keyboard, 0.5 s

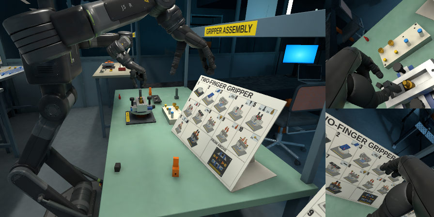R 89 100 605, 0 100 0, 98 0 20, 96, tips 15 -12 123, 21 106 124, 4 106 125, -13 107 122, -28 104 102. L -128 249 1017, 4 100 3, -98 4 -20, 11, tips 16 -29 124, 16 -66 125, 7 -44 67, -10 -41 59, -22 -41 54. Base. Camera 429, 0 35 94, 100 0 0

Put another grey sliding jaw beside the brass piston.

L> r9 z2 thumb 0 1 1 middle 0 0 3 ring 0 1 6 little 2 2 6
